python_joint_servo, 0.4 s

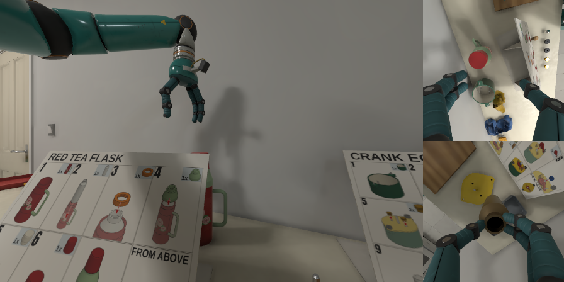R joints 93 69 -63 76 97 -104 48, 526 -337 280, 1 0 -100, 95 -31 0, 28, tips 0 -22 145, 12 24 146, -12 24 147. L joints 113 88 -81 91 -68 106 -146, 428 380 364, 0 0 -100, -100 -7 1, 92, tips 0 55 145, 12 -54 146, -12 -54 146. Torso joints 483. Base. Head 41 0. Camera 176 59 291, 75 66 0, 66 -75 0
right.servo_j([1.626, 1.199, -1.098, 1.330, 1.695, -1.812, 0.830])
right.gripper.move(0.028)
right.move_thumb(0.000, -0.022, 0.145)
right.move_index(0.012, 0.024, 0.146)
right.move_middle(-0.012, 0.024, 0.147)
left.servo_j([1.980, 1.527, -1.414, 1.581, -1.182, 1.851, -2.550])
left.gripper.move(0.092)
left.move_thumb(0.000, 0.055, 0.145)
left.move_index(0.012, -0.054, 0.146)
left.move_middle(-0.012, -0.054, 0.146)
torso.move(0.483)
base.move(0.000, 0.000, 0.000)
head.move(0.715, 0.001)

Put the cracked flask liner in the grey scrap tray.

right.servo_j([1.572, 1.299, -1.079, 1.188, 1.653, -1.820, 0.576])
right.gripper.move(0.014)
right.move_thumb(0.000, 0.004, 0.134)
right.move_index(0.012, 0.003, 0.139)
right.move_middle(-0.012, 0.002, 0.138)
head.move(0.715, 0.000)
